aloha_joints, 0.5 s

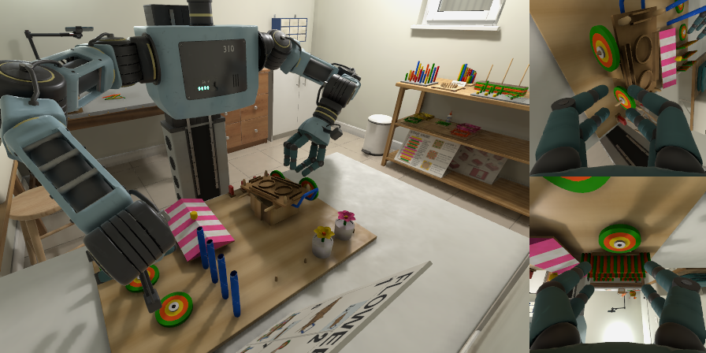R joints 88 43 -111 62 -65 113 -71, 415 -343 71, -72 2 -69, -3 -100 -1, 70, tips 18 -43 131, 19 43 131, -19 43 131, -19 -43 131. L joints 43 58 -53 126 -92 67 -51, 378 77 93, 0 -60 -80, -30 -76 58, 24, tips 19 20 131, 19 -20 131, -19 -20 131, -19 19 131. Torso joints 654. Base. Camera 829 -359 429, -69 51 -51, 59 80 0
[0.750, 1.008, -0.931, 2.205, -1.613, 1.174, -0.890, 0.22, 0.019, 0.020, 0.131, 0.019, -0.020, 0.131, -0.019, -0.020, 0.131, -0.019, 0.019, 0.131, 1.543, 0.755, -1.942, 1.076, -1.142, 1.980, -1.244, 0.62, 0.018, -0.043, 0.131, 0.019, 0.043, 0.131, -0.019, 0.043, 0.131, -0.019, -0.043, 0.131, 0.654, 0.000, 0.000, 0.000]

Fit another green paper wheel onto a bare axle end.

[0.748, 1.008, -0.933, 2.203, -1.614, 1.172, -0.893, 0.22, 0.019, 0.020, 0.130, 0.019, -0.020, 0.131, -0.019, -0.020, 0.131, -0.019, 0.020, 0.131, 1.557, 0.729, -2.006, 1.049, -1.123, 1.948, -1.277, 0.63, 0.018, -0.043, 0.131, 0.019, 0.044, 0.131, -0.019, 0.043, 0.132, -0.019, -0.042, 0.132, 0.655, 0.000, 0.000, 0.000]
